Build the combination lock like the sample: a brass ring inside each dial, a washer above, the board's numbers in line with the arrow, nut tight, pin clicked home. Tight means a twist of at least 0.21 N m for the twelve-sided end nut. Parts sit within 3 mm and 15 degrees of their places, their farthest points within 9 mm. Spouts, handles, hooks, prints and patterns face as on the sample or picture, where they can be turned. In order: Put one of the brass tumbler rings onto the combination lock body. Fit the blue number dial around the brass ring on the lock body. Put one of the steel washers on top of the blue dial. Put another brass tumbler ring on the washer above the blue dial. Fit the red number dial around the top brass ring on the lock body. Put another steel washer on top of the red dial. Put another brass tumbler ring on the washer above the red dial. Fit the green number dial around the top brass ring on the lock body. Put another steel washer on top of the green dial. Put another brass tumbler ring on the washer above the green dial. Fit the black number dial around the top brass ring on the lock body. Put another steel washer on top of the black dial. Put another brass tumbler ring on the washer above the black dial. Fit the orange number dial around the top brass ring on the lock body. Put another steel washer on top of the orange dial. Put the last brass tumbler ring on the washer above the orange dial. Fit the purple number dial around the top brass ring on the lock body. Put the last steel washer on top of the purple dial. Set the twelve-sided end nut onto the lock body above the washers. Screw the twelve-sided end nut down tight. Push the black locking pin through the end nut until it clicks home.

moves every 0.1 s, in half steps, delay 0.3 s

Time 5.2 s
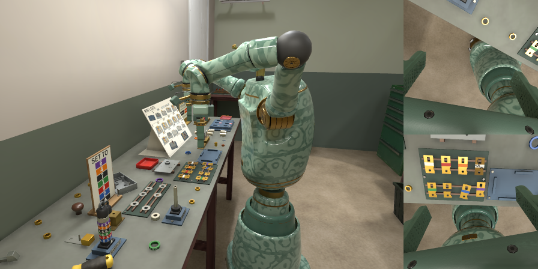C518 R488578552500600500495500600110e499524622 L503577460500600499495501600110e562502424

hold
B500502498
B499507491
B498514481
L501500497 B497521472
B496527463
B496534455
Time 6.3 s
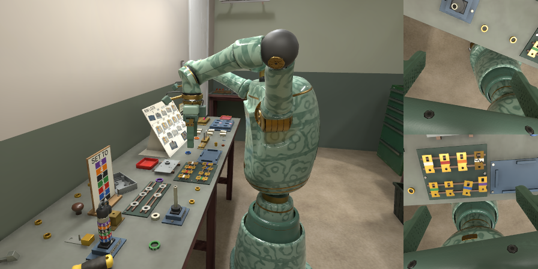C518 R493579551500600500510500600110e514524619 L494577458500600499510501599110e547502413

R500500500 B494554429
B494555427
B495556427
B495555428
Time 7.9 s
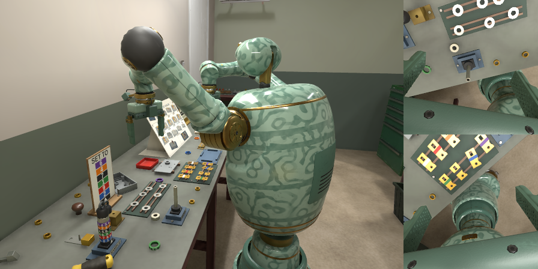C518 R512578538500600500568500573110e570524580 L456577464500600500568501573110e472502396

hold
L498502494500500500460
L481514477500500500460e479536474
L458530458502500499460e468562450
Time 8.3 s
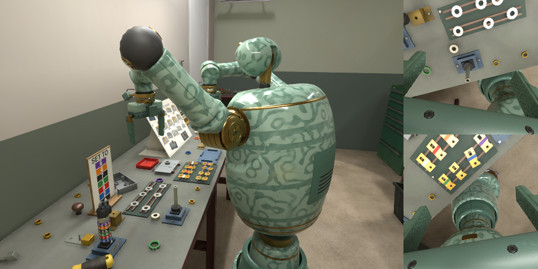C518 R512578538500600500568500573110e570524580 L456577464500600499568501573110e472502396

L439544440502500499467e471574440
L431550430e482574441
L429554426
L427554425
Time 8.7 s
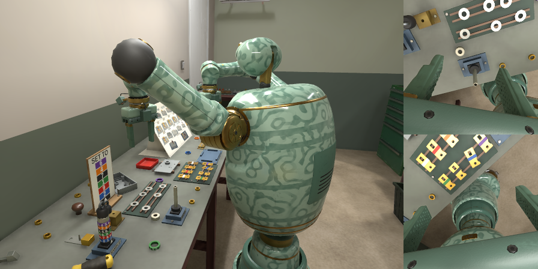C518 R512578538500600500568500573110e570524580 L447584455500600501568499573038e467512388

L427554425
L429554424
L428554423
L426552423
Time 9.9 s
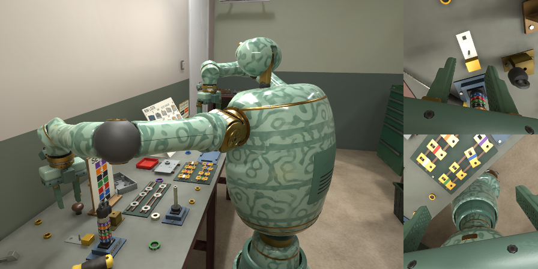C518 R512578539500600500568500573110e570524580 L398617416501600501569499573038e460556375

L446536505498500501500
L479512501
hold
hold
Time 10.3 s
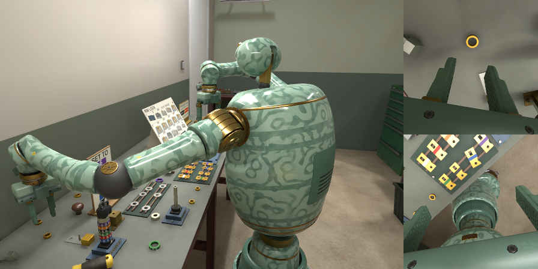C518 R512579539500600500568500573110e570524580 L383626417501600501568498573038e451579392

hold
hold
L496528500
L489552500
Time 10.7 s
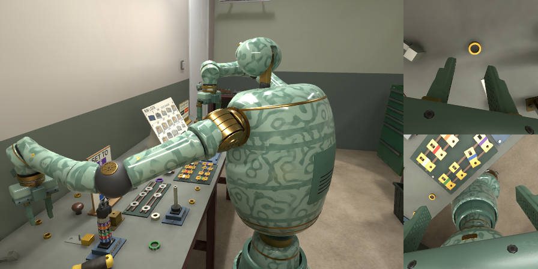C518 R512579539500600500568500573110e570524580 L383626417501600500568500573038e451579393

L492546501
hold
hold
hold
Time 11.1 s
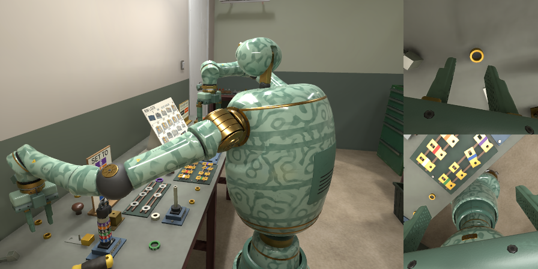C518 R512579539500600500568500573110e570524580 L381634417501600500568499573038e451582396

hold
hold
L507518506
L511538513
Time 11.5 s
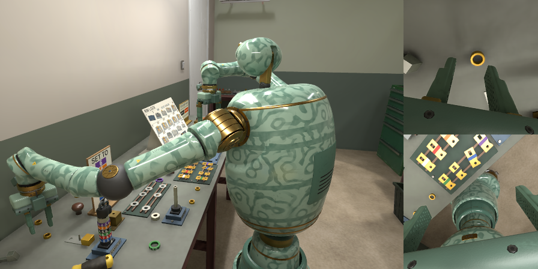C518 R512578539500600500568500573110e570524580 L381634417500600500568500573038e451582396

L509544512
L504534505
L502520499
L502506499499500503500
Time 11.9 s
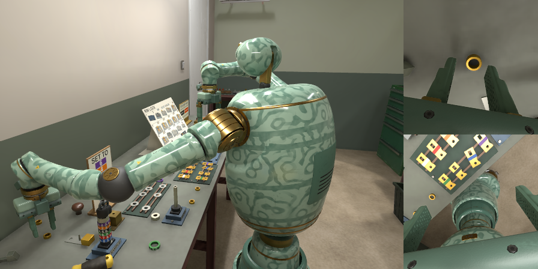C518 R512578539500600500568500573110e570524580 L383641419500600500568500573038e452584396

L500498500
hold
hold
hold
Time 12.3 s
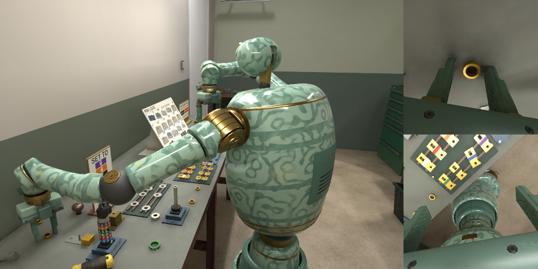C518 R512578539500600500568500573110e570524580 L383642419499600500568501573038e452585396

L502498499500500500462
hold
hold
L500500500
L500482500
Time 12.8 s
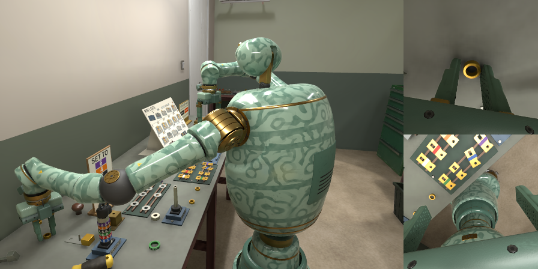C518 R512578539500600500568500573110e570524580 L383642418499600500568501573021e452585396

L500448500
L500414500
L503392501
L507386497501500497500
L516386492
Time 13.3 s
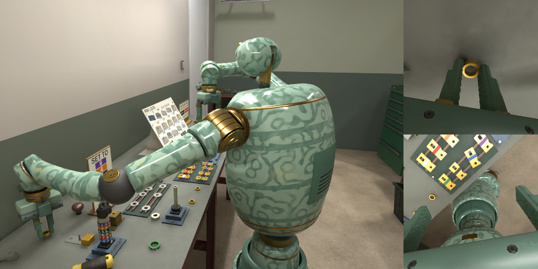C518 R512578539500600500568500573110e570524580 L383636418499600500568501573021e451582394

L540402481
L571426467500500500500
L590444462
L594454465e576334413
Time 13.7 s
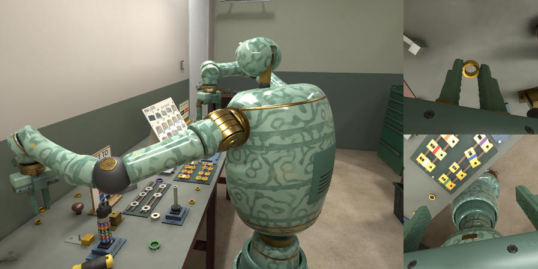C518 R512579539500600500568500573110e570524580 L386611417499600500568501573021e452571388

L594460466501502497500e581340442
L598464461
L599464456
L590468460
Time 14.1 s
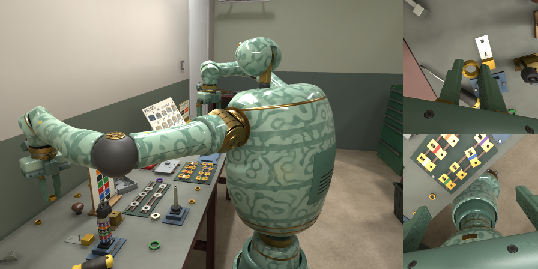C518 R512578538500600500568500573110e570524580 L405601409499600499569501573021e466542370

L570476469
L537488484
hold
L500500500500498500500
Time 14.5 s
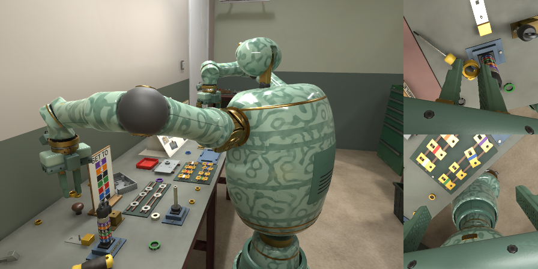C518 R512578538500600500568500573110e570524580 L423595401499600500569500573021e483527364

hold
L502498499
hold
hold
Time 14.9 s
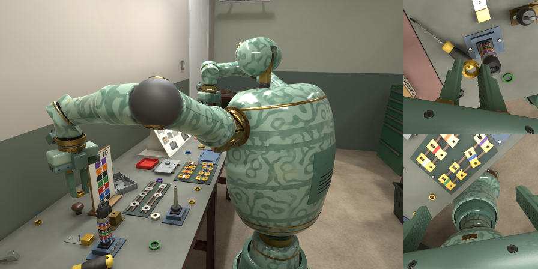C518 R512578538500600500568500573110e570524580 L424595401500600500568500573021e485526364

B501497501
B503489505
B505478509
B507468514
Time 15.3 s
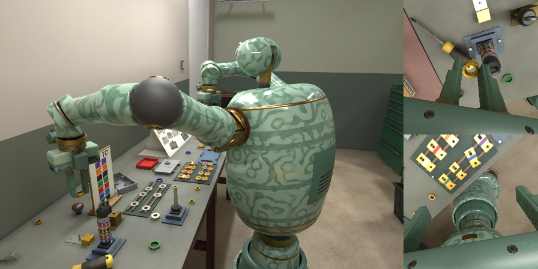C518 R512578539500600500568500573110e570524580 L424595401500600500568500573021e485525364

B510458518
B513450522
B515443524
B516438527
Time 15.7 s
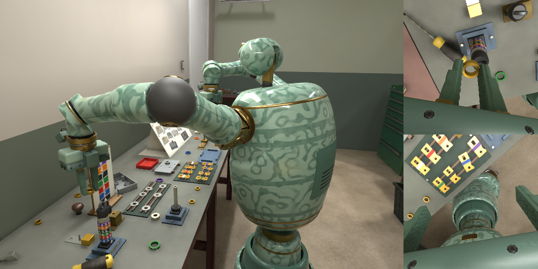C518 R516578549500600500564500576110e572524591 L434595407500600500565500576021e495526372

B517434529
B517432530
B517431530
B517433529
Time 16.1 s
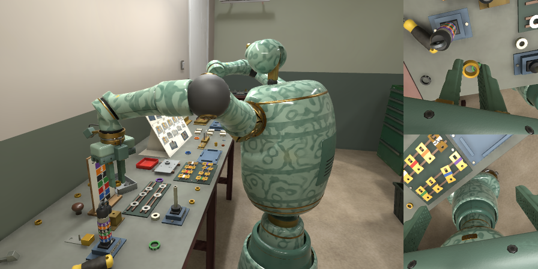C518 R521578565500600500559500581110e574524613 L449595419500600500559500581021e514526389

B517435528
B516440526
B514446523
B511454520
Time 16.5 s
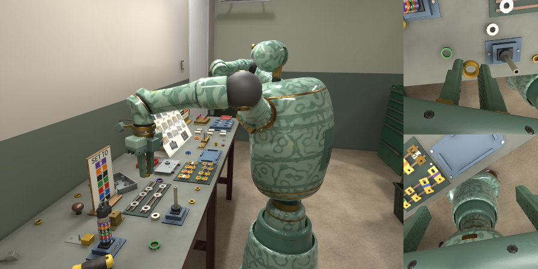C518 R526578589500600500551500586110e574524638 L468594436500600500551500586021e533526409

B509462516
B507471513
B505482508
hold
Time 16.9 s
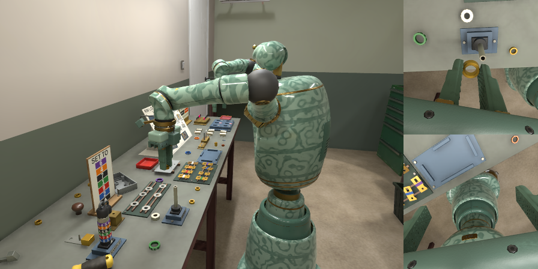C518 R528578602500600500546500589110e573524656 L478594446500600500547500588021e546525425

hold
hold
hold
hold
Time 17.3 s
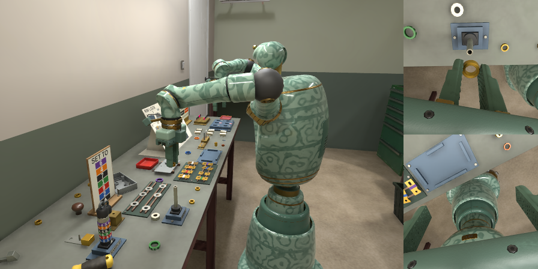C518 R527578604500600500546500589110e572524660 L480595448500600500546500589021e548525429

hold
hold
hold
hold
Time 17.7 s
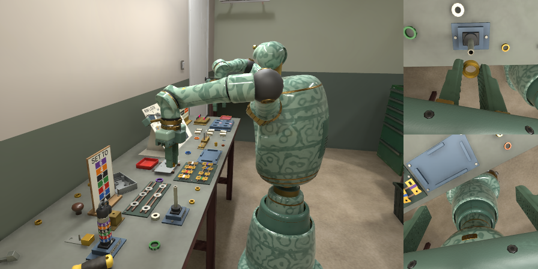C518 R527578604500600500546500589110e572524660 L480595448500600500546500589021e548526429

hold
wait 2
L508530499
L514560497
L514580497
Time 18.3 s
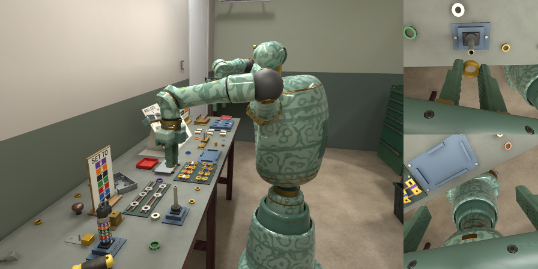C518 R527578604500600500546500589110e572524660 L480595448500600500546500589021e548526429

L510580498
L506574500
L504568499
L502578499
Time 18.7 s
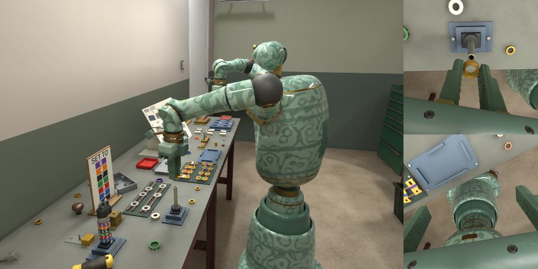C518 R527578604500600500546500589110e572524660 L482609448500600500546500589021e547530427

L501588497
L500576500
L499550498e484528497
L502524499
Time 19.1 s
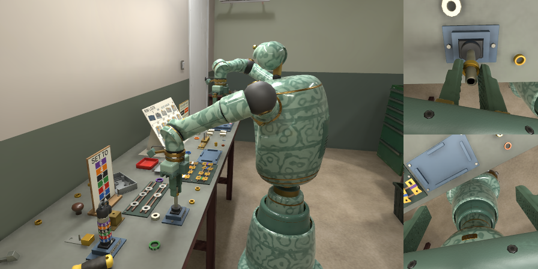C518 R527578604500600500546500589110e572524660 L482628448500600500546500589021e542535426

hold
hold
hold
R517506528500516500500 L502500499499500498528
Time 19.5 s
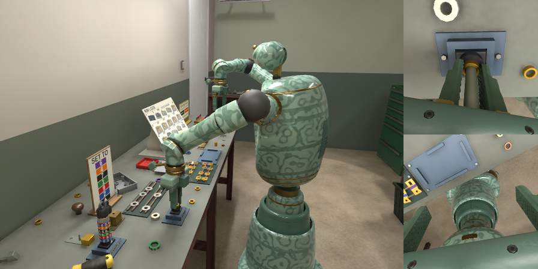C518 R528578604500600500546500589110e572524660 L482633448499600500546500589021e540539426

R533514558500534500500 L502494499
R549520590500552500500 L502468499
R559524606500560500500 L500432500500502500500
R565526614500566500500 L501398502500504500500
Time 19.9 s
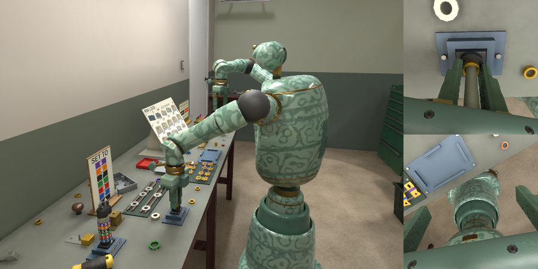C518 R532580612500600500559500581110e577525664 L482632448500600500546500589049e540539426

R565528616500566500500 L501380504500506500500
R565528616502566499500 L502376516500508500500
R565528614502566499500 L501388536500510500500e518468508
R563526615502568499500 L500436575502508499500e489488506
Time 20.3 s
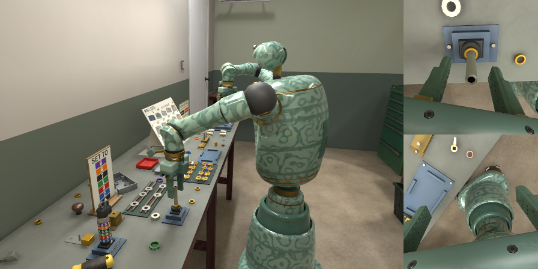C518 R543586632500600499586501551110e599532678 L482614448500600500548500588049e546531427

R564526617502568499500 L501488609502508499500e458508507
R564528617502566499500 L500518629499508498500e433524508
R560528612502564499500 L500524630499508498500e421542511
R549520590502552499500 L501522621502508499500e417560512
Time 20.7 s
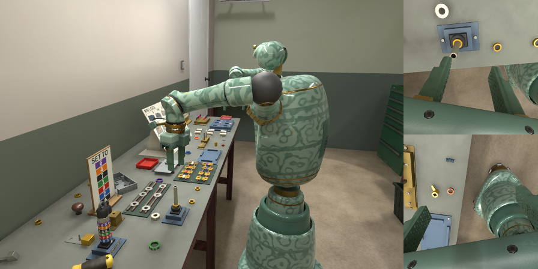C518 R557591656499600500600501505110e623542683 L482600462500600500553500585049e545528428

R537514565502538499500 L502522613502508499500e415588513
R524508542502524499500 L502518595502506499500e416644517
L504516573501502497500e428696530
L499512558502502499500e442674545
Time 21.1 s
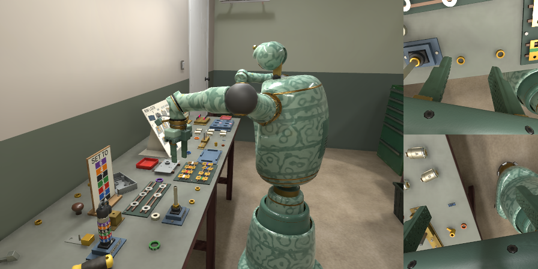C518 R567596674500600500595500468110e638549682 L482604487500600499558501581049e527540431

R500498500500500500500 L496510557501504502500e450608553
R501498502 L499510565501506502500
L502514589500506500500e440536568
L500520613500506500500e428526587
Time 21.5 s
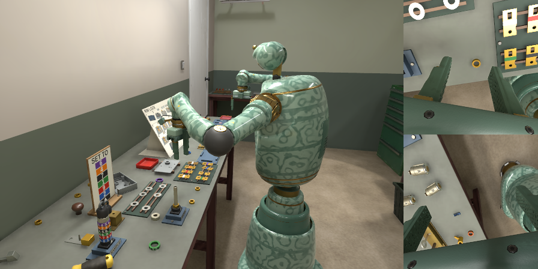C518 R568597677500600500593500463110e639551681 L482607502500600500560500580049e515572439

L499522627500508500500e426518599
L502524630500508500500
L503522632502508499500
L500522630502508499500e455518618
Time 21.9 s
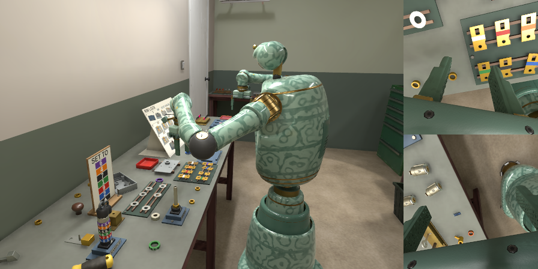C518 R568597677500600500593500463110e639550681 L482611525500600499564500577049e501578456

L500524630502508499500
L502524630503508501500
L502524630503508501500
L501524628502508499500e503528627
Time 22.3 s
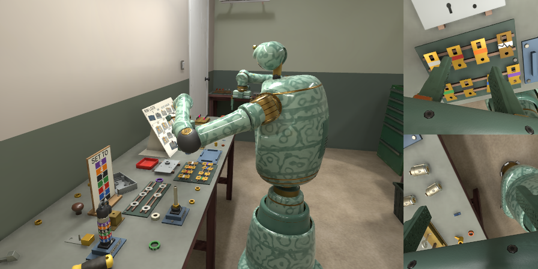C518 R568597677500600500593500463110e639550681 L482616552500600499568501573049e491582481

L500524629502508499500e517530630
L500526629503508501500e529528628
L501532626503508501500e541524626
L503542614503506501500
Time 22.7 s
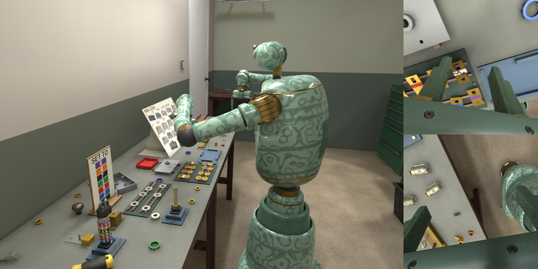C518 R568597677500600500593500463110e639551681 L482620576501600499572500569049e491586507

L502556578503506501500
L502562538
L499542509502502499500
L500518500
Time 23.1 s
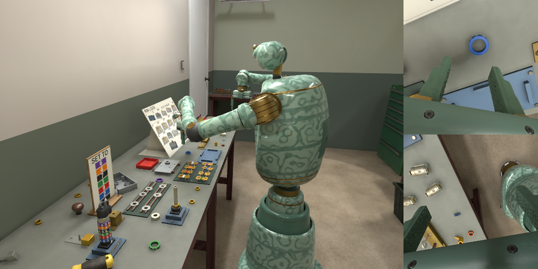C518 R568597677500600500593500463110e639550681 L482628599500600499576501566049e499590531

L499504498
L502502499503500501500
L499500498
hold
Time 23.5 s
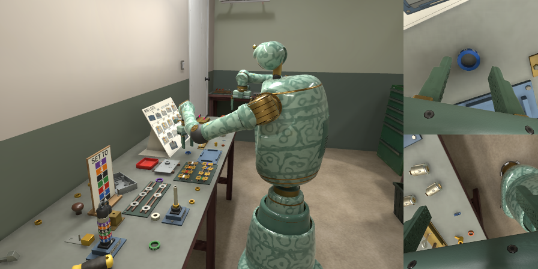C518 R568597677500600500593500463110e639550681 L482633600500600499576500565049e502593532

hold
hold
L502520495
L503538490
L502542493
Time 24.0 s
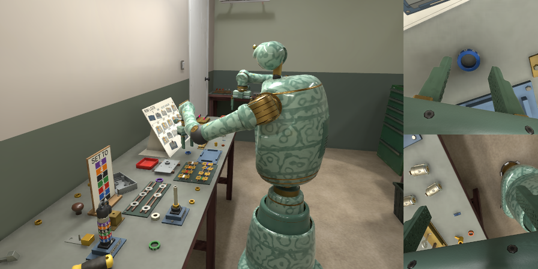C518 R568597677500600500593500463110e639550681 L482634600500600500576500565049e502593531

L501530497
L502516499
hold
hold
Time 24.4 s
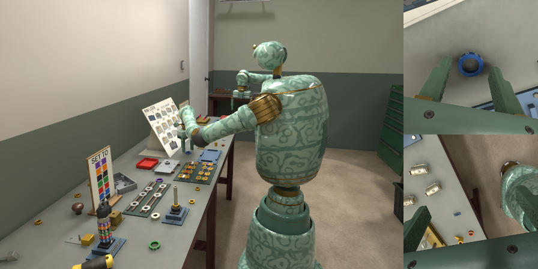C518 R568597677500600500593500463110e639550681 L482641599500600500576500565049e503597530

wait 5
L500498500500500500460
L500498500500500500460
L502498499500500500460
hold
hold
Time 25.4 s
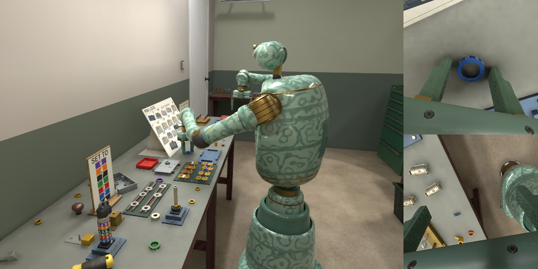C518 R568597677500600500593500463110e639550681 L482642599500600500576500565049e504597530

L500498500500500500467
hold
hold
L501482497500498500500
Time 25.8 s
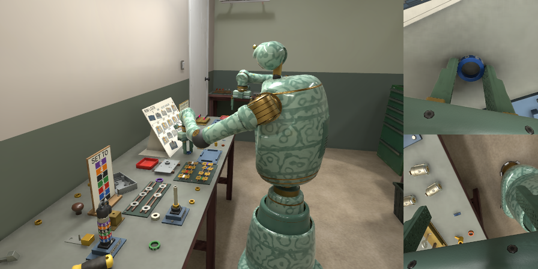C518 R568597677500600500593500463110e639550681 L483641599500600500576500565033e504597530

L501450497500496500500
L500426478500486500500
L498420445500468500500
L499434408499456498500
L498454381499452496500e454472385
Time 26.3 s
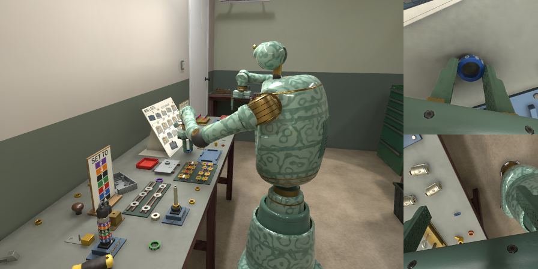C518 R568597677500600500593500463110e639550681 L483633598499600500573500568033e500594529

L500470370497452497500e464476372
L501476367497452499500e478472367
L501476367497452499500e488466368
L501476367499450498500e501462367
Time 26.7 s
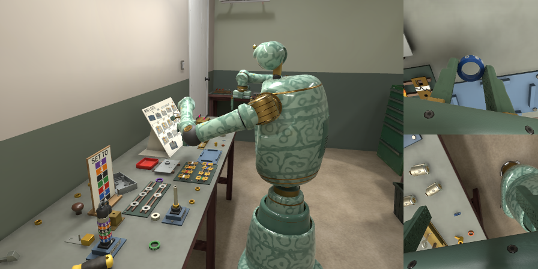C518 R568597677500600500593500463110e639551681 L482623579499600501551499586033e491588506

L501478367499450496500e514462367
L501476367497452499500e526460370
L501474367497452499500e538458374
L501476367499450498500e551454376
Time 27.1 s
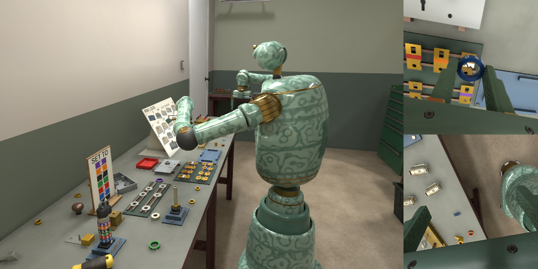C518 R568597677500600500593500463110e639551681 L482619552499600501519499598033e491581479

L498476366499450498500e564452382
L498476366497452499500e575442386
L501476367497452499500
L501476367500452500500
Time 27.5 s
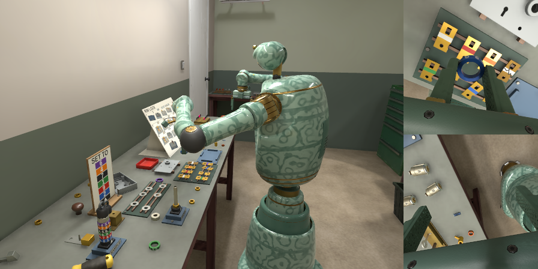C518 R568597677500600500593500463110e639551681 L482614525500600501485499599033e501572453

L499476368500452500500
L499476368500452500500
L500474370498452501500
L500474370498452501500
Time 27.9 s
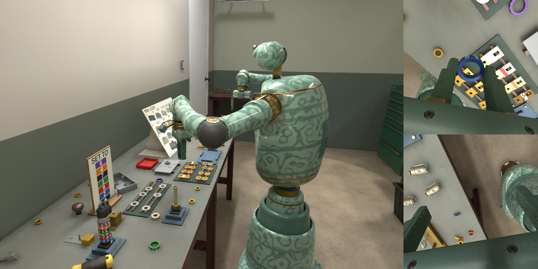C518 R568597677500600500593500463110e639551681 L482609494500600501448500586033e521557433

L500476370498452501500e586448478
L500476370500452500500e576460486
L500478382500456500500e559470493
L501482406498466501500e539480496
